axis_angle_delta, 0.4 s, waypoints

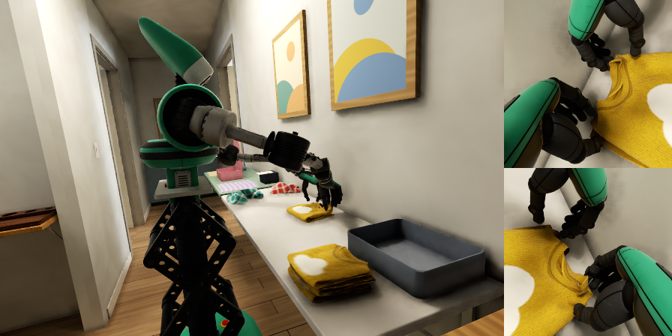R 560 -68 46, 0 -2 -100, 80 61 -1, 29, tips 15 25 124, 21 68 125, 4 69 125, -12 69 122, -28 71 109. L 558 50 47, 1 0 -100, -80 61 -1, 28, tips 15 -25 124, 21 -68 125, 4 -69 125, -13 -69 122, -27 -71 109. Base. Camera -28 -964 408, 28 95 -16, 95 -29 -9

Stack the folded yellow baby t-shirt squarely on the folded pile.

right position: 0.0 -0.2 1.5; gripper: 2.9; thumb: 0.0 0.0 0.0; index: 0.0 0.0 0.0; middle: 0.0 0.1 0.0; ring: 0.0 0.0 0.0; little: 0.0 0.0 0.0
left position: -0.1 0.3 1.5; gripper: 2.9; thumb: 0.0 0.0 0.0; index: 0.0 0.0 0.0; middle: 0.0 0.0 0.0; ring: 0.0 0.0 0.0; little: 0.0 0.1 0.0
base: 0.0 0.0 0.0
